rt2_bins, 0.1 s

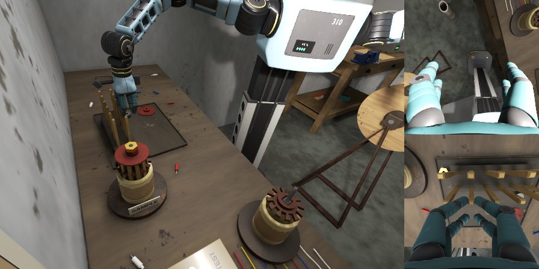R 198 -648 980, 0 0 -100, -88 -47 0, 9, tips 19 -13 131, 19 12 132, -19 12 131, -19 -12 131. L 421 150 1259, 0 0 -100, 0 -100 0, 112, tips 19 66 131, 19 -66 131, -19 -66 131, -19 66 131. Base. Camera 819 -469 1390, -76 13 -63, 7 99 11

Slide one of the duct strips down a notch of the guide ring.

0 128 128 128 128 128 128 255 128 129 128 128 127 128 128 127 128 128 129 128 128 128 128 128 128 128 0 128 128 128 128 128 128 128 128 128 128 128 128 128 128 128
